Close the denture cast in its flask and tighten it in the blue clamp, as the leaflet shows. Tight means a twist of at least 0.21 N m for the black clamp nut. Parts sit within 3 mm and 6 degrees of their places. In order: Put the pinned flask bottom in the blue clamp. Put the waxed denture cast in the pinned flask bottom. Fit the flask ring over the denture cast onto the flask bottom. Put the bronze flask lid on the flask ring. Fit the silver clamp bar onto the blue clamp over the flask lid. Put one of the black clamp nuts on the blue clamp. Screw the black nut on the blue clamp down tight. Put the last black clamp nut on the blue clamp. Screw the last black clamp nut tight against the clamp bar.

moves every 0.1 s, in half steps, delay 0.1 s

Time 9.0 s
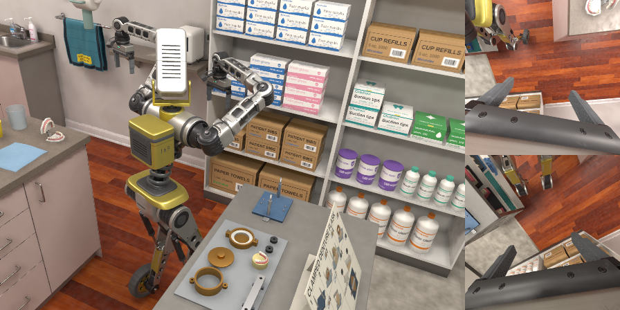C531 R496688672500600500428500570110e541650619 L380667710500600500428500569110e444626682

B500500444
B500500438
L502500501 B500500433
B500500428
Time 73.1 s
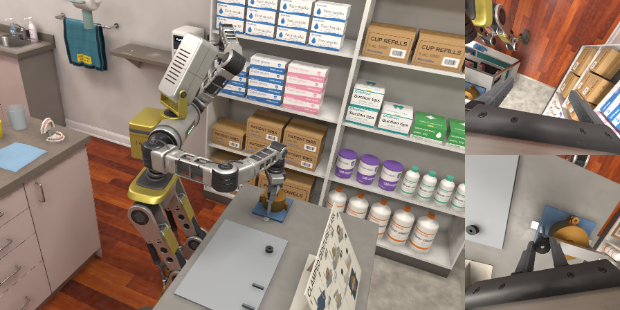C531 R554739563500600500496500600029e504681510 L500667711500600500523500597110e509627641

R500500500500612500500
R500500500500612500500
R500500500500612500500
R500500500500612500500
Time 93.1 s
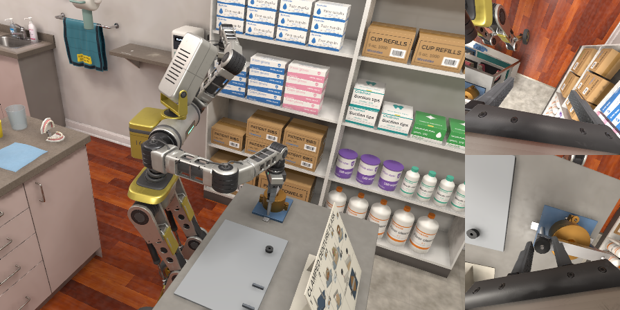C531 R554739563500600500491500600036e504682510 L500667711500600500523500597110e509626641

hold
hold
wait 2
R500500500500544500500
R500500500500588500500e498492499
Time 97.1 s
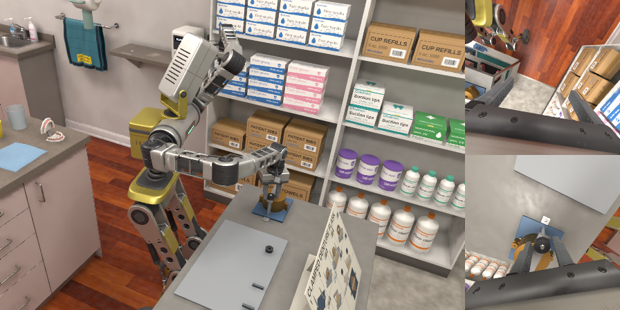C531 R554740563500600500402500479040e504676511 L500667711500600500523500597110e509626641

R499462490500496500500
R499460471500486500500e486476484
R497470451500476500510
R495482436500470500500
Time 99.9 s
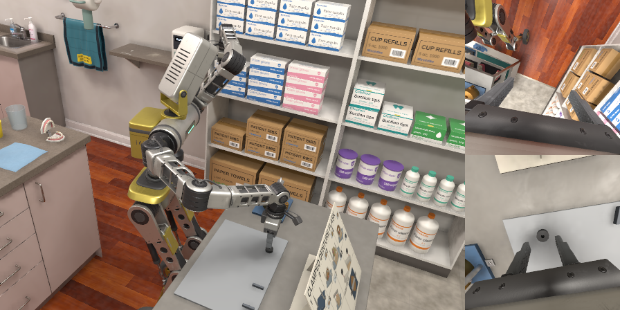C531 R550751511500600500468500405050e483683488 L500667711500600500523500597110e509626641

R500554500
R500542500
R500522500
hold
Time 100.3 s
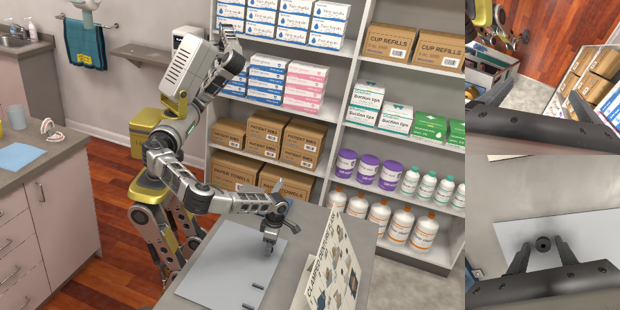C531 R550762511500600500470500405050e484688489 L500667711500600500523500597110e509627641

hold
R500498500500500500468
hold
hold
hold
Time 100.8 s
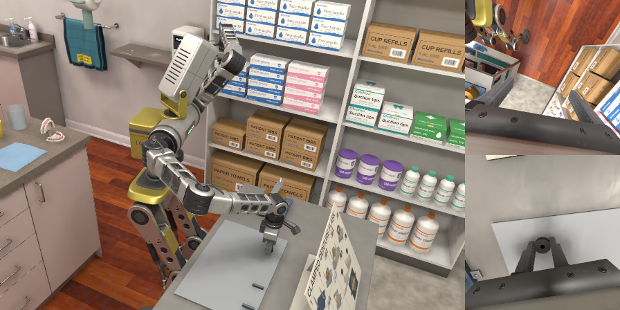C531 R550762511500600500470500405029e484687489 L500667711500600500523500597110e509626641

hold
hold
R500466500
R501430503
R502404508500494500500
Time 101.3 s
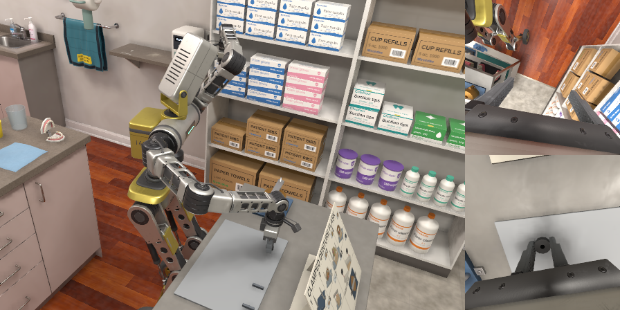C531 R550754511500600500470500405028e483685488 L500667711500600500523500597110e509626641

R502398515500486500500
R506410529500476500500
R509430543500466500500
R512450550500462500500
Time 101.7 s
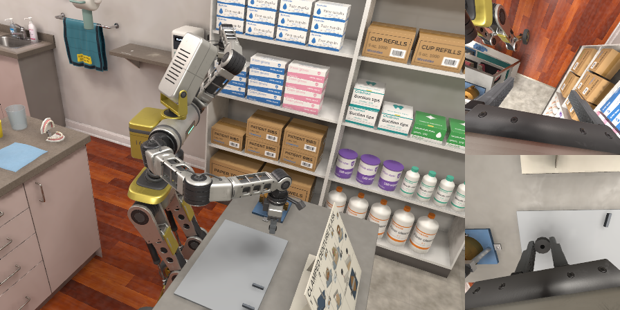C531 R551735517501600500487500401028e484677489 L500667711500600500523500597110e509627641

R511464551502460501500
R509474550502460501500
R510480548500462500500
R510484548500462500500
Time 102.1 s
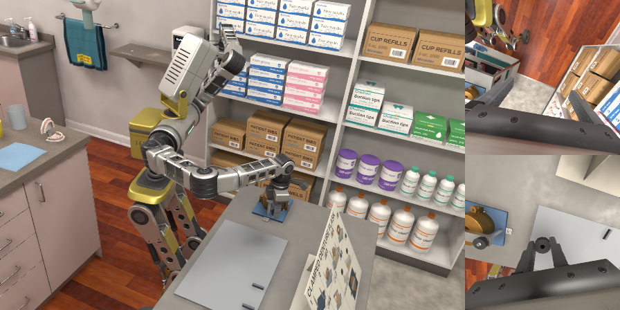C531 R553729528500600500516500401028e490675494 L500667711500600500523500597110e509627641

R510488548500462500500e525486527
R510490548500462500500
R510492548500462500500
R510494548500460500500
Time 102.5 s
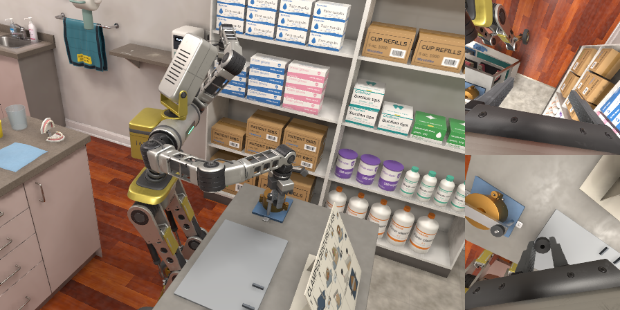C531 R556726538500600500544500410028e495673500 L500667711500600500523500597110e509627641

R510496548500460500500
R510496548500462500500
R510498548500462500500
R510500548501462498500
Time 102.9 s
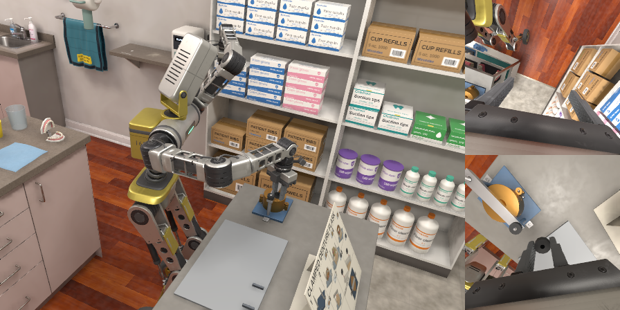C531 R558726549500600500568500427028e500673506 L500667711500600500523500597110e509627641

R510500548501462498500
R510500548500462500500
R512500550500462500500
R510500548500460500500
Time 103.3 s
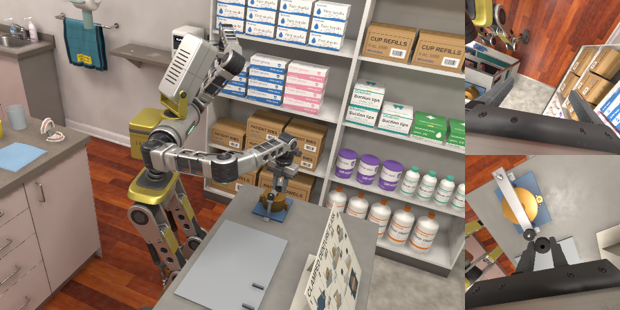C531 R560726558500600500585500447028e504673511 L500667711500600500523500597110e509627641

R510500548500460500500
R510500548500462500500
R510500548500462500500
R510500548500462500500
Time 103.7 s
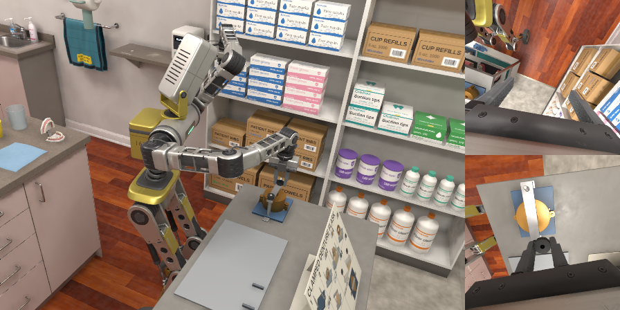C531 R562726570500600500597500477028e509674522 L500667711500600500523500597110e509627641

R510500548501462498500
R510500548501462498500
R510500548500460500500
R509500550500460500500
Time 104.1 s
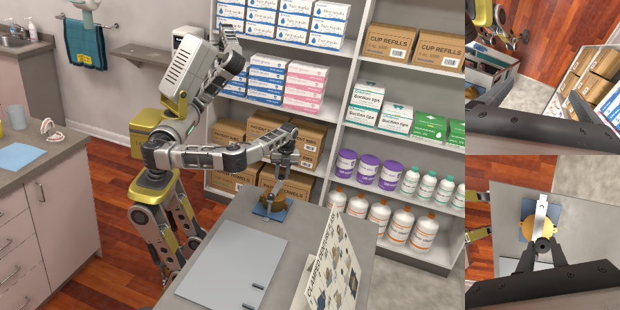C531 R564726579500600500600500503028e511674529 L500667711500600500523500597110e509627641

R509500550500462500500
R510502546500464500500
R509504543500466500500
R508510533501474498500
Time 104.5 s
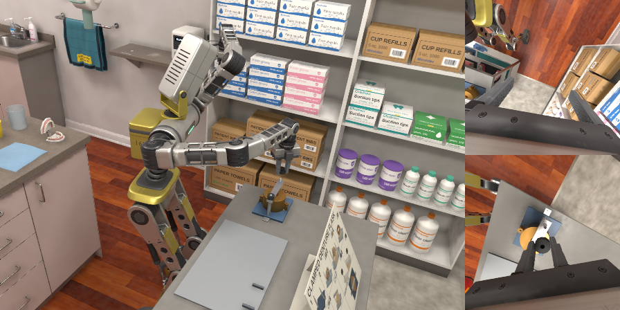C531 R567726590500600500595500531028e514675540 L500667711500600500523500597110e509627641

R505518522501482498500
R504524509500490500500
R501528503
R500524500
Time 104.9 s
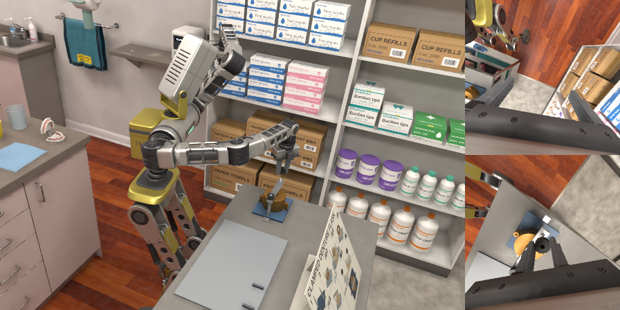C531 R568730594500600500591500542028e514677545 L500667711500600500523500597110e509627641

R500516500
hold
R500502500
hold
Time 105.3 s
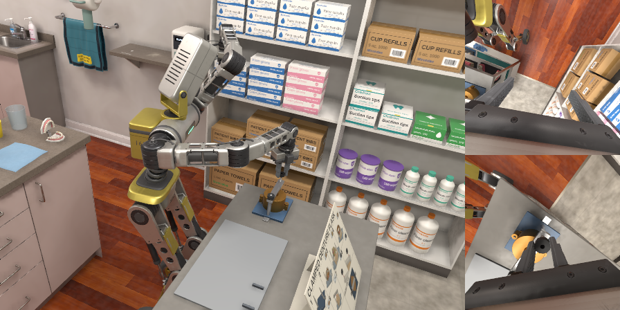C531 R568733594500600500591500542028e515679545 L500667711500600500523500597110e509627641

hold
R498504499
R499510497
R501512498
R500508500
R499504502
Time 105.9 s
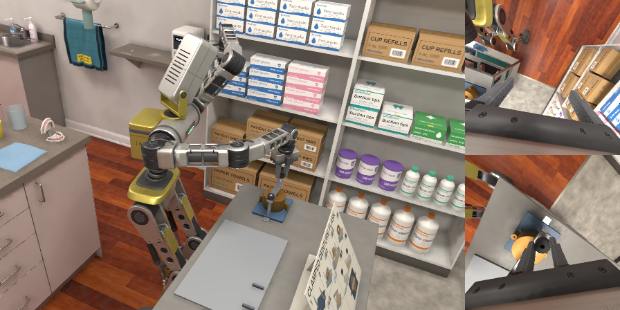C531 R568735593500600500591500542028e515680544 L500667711500600500523500597110e509627641

hold
hold
hold
R500506500
R500512500
